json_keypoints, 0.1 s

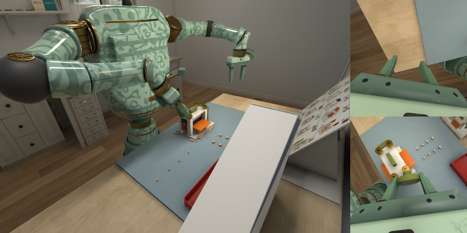R 363 -37 156, 20 51 -84, 93 -37 0, 53. L 368 434 161, 0 1 -100, -50 -86 -1, 59. Base. Camera 738 -467 450, -61 63 -49, 74 67 -7
{"right": {"points": [338.8, -97.7, 256.5, 328.5, -23.6, 155.8, 396.7, -50.4, 155.8]}, "left": {"points": [368.3, 433.0, 280.9, 347.9, 399.8, 160.7, 387.9, 468.3, 161.2]}, "base": [0.0, 0.0, 0.000]}

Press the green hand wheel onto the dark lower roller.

{"right": {"points": [341.5, -128.6, 236.0, 324.4, -48.3, 143.0, 386.7, -59.9, 143.1]}, "left": {"points": [368.4, 432.9, 280.9, 347.9, 400.0, 160.6, 388.0, 468.4, 161.1]}, "base": [0.2, 0.2, 0.000]}
